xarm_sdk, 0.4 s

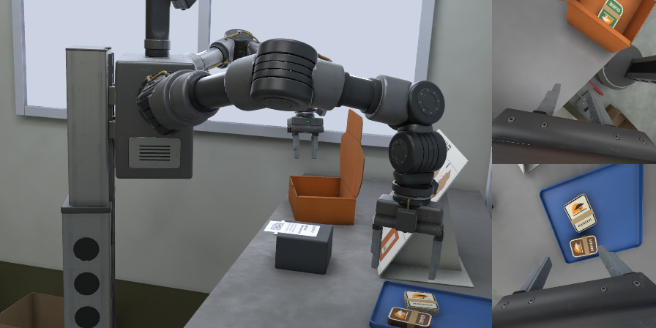R 480 -595 101, -1 1 -100, 85 -53 -1, 89. L 533 325 109, 0 -28 -96, -98 -17 5, 50. Base. Camera 33 -1552 500, 16 96 -22, 99 -15 4
right.set_servo_cartesian([480.2, -594.6, 101.3, -179.4, -0.1, 57.8])
right.set_gripper_position(684)
left.set_servo_cartesian([532.7, 325.2, 109.5, 177.2, -15.9, -79.6])
left.set_gripper_position(389)
base.move(0.0, 0.0, 0.0)

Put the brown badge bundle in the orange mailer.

right.set_servo_cartesian([492.7, -625.2, 94.4, -179.9, 0.3, 56.3])
left.set_servo_cartesian([533.0, 325.6, 109.1, 177.1, -15.9, -79.6])
base.move(0.1, 0.0, 0.0)
